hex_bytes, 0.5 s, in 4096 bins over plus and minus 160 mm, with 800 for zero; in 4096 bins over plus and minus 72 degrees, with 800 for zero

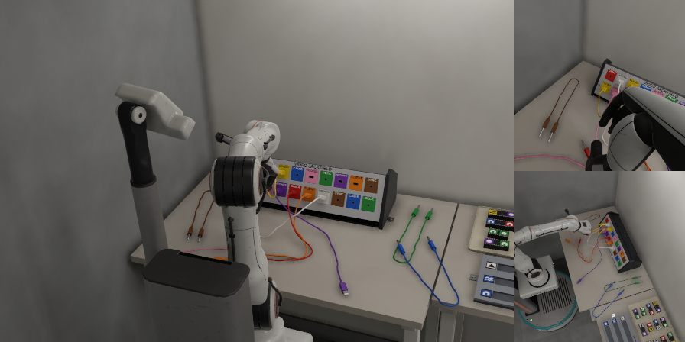R -122 1013 1618, -39 92 -8, 27 20 94, 17, tips 24 40 155, 25 94 156, 9 62 106, -14 57 94, -30 56 85. Base. Camera 1178, -3 50 87, 100 7 0

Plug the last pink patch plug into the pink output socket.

BA85D3D0C7EF7EB580E02800800800800800800800800800800800800800800800800800800
